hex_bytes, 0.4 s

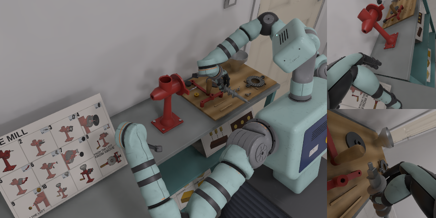R 281 851 1107, 33 94 -11, 54 -10 83, 19, tips 13 20 104, 17 56 105, 3 47 105. L -73 796 679, 0 100 0, -1 0 -100, 81, tips 13 10 103, 18 -89 104, 3 -89 105. Base. Camera 1779, 0 67 75, 100 0 0

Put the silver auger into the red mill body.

85083D7249BD7E1B12F407F27F4803800800800800800800800800800800800800000800800800800800800800800800800800800
